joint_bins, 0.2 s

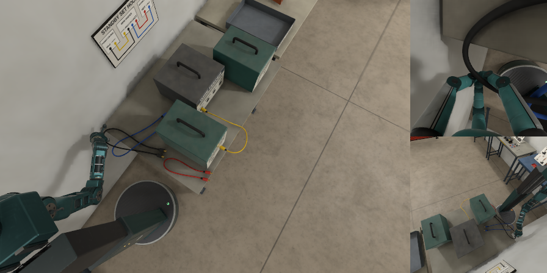R joints 39 4 89 43 -53 130, 462 -189 788, 27 6 -96, -96 2 -27, 0, tips 0 -6 154, 6 3 154, -5 3 155. Torso joints 717. Base. Camera -278 -508 2102, 24 -16 -96, -64 -77 -3

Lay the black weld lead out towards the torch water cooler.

128 128 129 128 127 129 90 128 128 128 128 128 128 128 128 128 128 128 128 128
